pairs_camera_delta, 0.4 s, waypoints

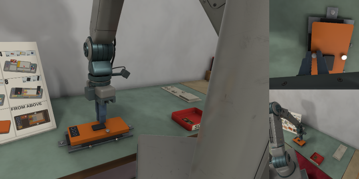R -111 95 556, -4 94 34, 59 30 -75, 11. Base. Camera 325, 5 -94 -34

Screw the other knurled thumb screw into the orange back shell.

position x=-1 y=-1 z=+0 rotation rx=-1.3 ry=+23.3 rz=+8.5 grip=+10 | base forward=+0 left=+0 turn_left=+0.0
